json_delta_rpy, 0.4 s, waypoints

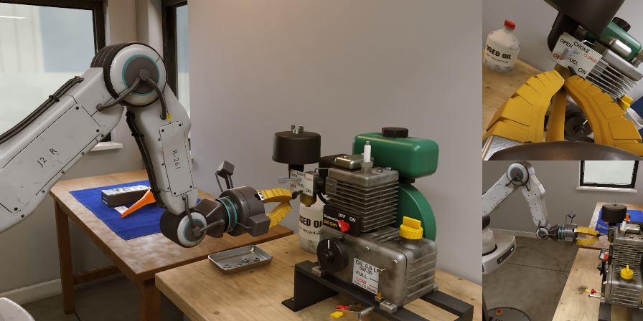R 646 32 1093, 100 5 0, 3 -70 71, 1. Camera 79 -603 1346, 57 80 -20, 81 -58 0

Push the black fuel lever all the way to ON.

{"arm": {"position": {"x": -1.8, "y": 16.3, "z": -0.1}, "rotation": {"roll": 0.2, "pitch": 0.0, "yaw": 1.9}}}
